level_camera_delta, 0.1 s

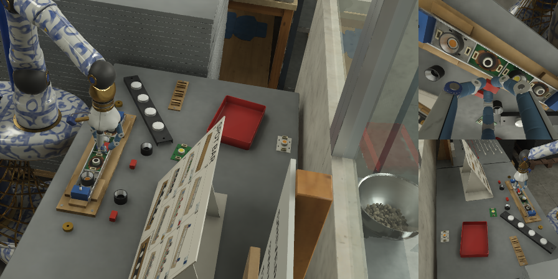R -208 1029 1127, 0 100 -1, 14 1 99, 12, tips 0 -12 145, 13 7 146, -13 7 146. Base. Camera 1110, 6 65 76, 100 -10 0

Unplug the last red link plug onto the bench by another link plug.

R532504468500500500489t500518490i474488483m526487483 B500500500
